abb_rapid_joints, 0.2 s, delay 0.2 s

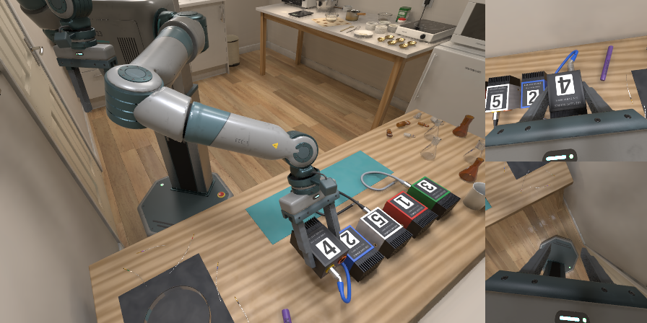R joints 149 -5 -117 122 -46 47 -96, 363 72 312, 11 -4 -99, 18 -98 6, 77. L joints 92 4 109 99 121 57 110, 550 714 105, 35 36 -87, 72 -69 0, 75. Torso joints 720. Camera 889 624 672, -72 -20 -67, -24 97 -4
T_ROB_R: MoveAbsJ [149.0,-4.9,-117.1,122.3,-45.9,47.4,-96.2], vmax, fine, tool0;
T_ROB_R: g_MoveTo 76.6;
T_ROB_L: MoveAbsJ [92.4,4.1,108.7,99.0,120.6,57.3,109.8], vmax, fine, tool0;
T_ROB_L: g_MoveTo 74.9;
Set_torso [720.0];

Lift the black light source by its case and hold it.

T_ROB_R: MoveAbsJ [152.5,-9.0,-113.5,122.8,-56.9,49.1,-101.2], vmax, fine, tool0;
T_ROB_R: g_MoveTo 39.5;
T_ROB_L: MoveAbsJ [103.3,2.1,100.5,101.6,106.9,61.8,114.7], vmax, fine, tool0;
T_ROB_L: g_MoveTo 64.9;
